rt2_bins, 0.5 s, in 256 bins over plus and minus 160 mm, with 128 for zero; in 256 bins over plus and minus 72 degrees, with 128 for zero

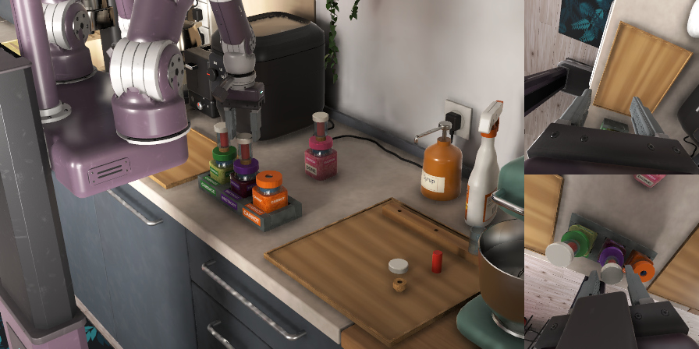R 410 55 182, 0 0 -100, 57 -82 0, 48. L 323 380 179, -1 -1 -100, 99 16 -1, 69. Base. Camera -495 -1311 914, 51 73 -46, 81 -59 -5

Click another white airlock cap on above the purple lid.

0 128 127 140 128 128 128 124 128 128 128 128 128 128 68 128 128 128
